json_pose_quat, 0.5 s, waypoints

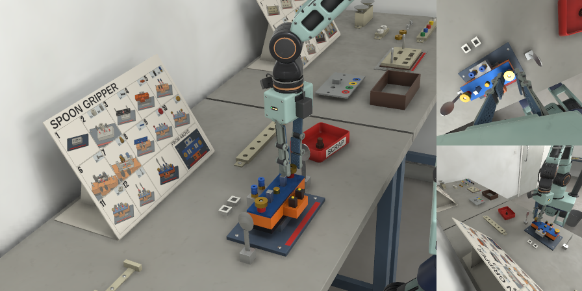R 404 -9 110, 0 0 -100, -43 -90 0, 29. Base. Camera 122 1139 814, 32 -82 -48, -94 -32 -8
{"arm": {"position": [0.404, -0.009, 0.110], "rotation": [0.001, 0.976, -0.219, -0.002], "gripper": 0.029}, "base": [0.000, 0.000, 0.000]}

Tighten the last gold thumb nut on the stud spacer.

{"arm": {"gripper": 0.016}}
